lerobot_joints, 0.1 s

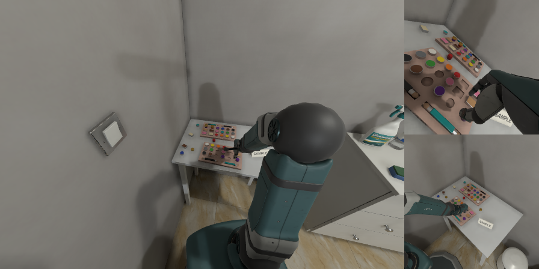R joints 16 12 135 -3 4, 495 -110 58, 2 4 -100, 94 -33 0, 22, tips 15 21 124, 16 72 126, 6 43 74. Torso joints 530. Base. Camera 21 160 687, 72 -11 -68, -15 -99 0
{"j1.pos": 16.4, "j2.pos": 11.5, "j3.pos": 134.5, "j4.pos": -3.3, "j5.pos": 3.9, "grip.pos": 22, "thumb_x.pos": 15.1, "thumb_y.pos": 21.0, "thumb_z.pos": 124.0, "index_x.pos": 15.5, "index_y.pos": 71.9, "index_z.pos": 125.5, "middle_x.pos": 6.5, "middle_y.pos": 43.3, "middle_z.pos": 73.8, "t1.pos": 529.5, "forward.pos": 0.0, "left.pos": 0.0, "turn_left.pos": 0.0}

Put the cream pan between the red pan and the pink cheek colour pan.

{"j1.pos": 11.7, "j2.pos": 13.6, "j3.pos": 129.6, "j4.pos": -0.6, "j5.pos": 10.4, "grip.pos": 23, "thumb_x.pos": 15.3, "thumb_y.pos": 20.3, "thumb_z.pos": 124.0, "index_x.pos": 15.5, "index_y.pos": 72.4, "index_z.pos": 125.5, "middle_x.pos": 6.4, "middle_y.pos": 43.4, "middle_z.pos": 73.3, "t1.pos": 529.5, "forward.pos": 0.1, "left.pos": 0.0, "turn_left.pos": 0.0}
